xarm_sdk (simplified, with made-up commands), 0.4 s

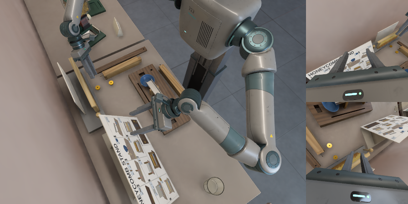R 587 -294 266, 8 50 -86, 67 61 42, 27. L 618 134 439, 63 -44 -64, -58 -82 0, 73. Base. Camera 728 370 1178, -28 -32 -91, -76 65 1
right.set_servo_cartesian([587.4, -294.0, 265.5, 154.2, -16.3, 140.2])
right.set_gripper_position(182)
left.set_servo_cartesian([617.7, 133.7, 439.4, -179.7, -49.9, -35.3])
left.set_gripper_position(486)
base.move(0.0, 0.0, 0.0)

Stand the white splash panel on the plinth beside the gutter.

right.set_servo_cartesian([634.1, -340.3, 264.1, 157.1, -27.5, 122.1])
left.set_servo_cartesian([617.9, 133.6, 439.6, -179.8, -49.9, -35.3])
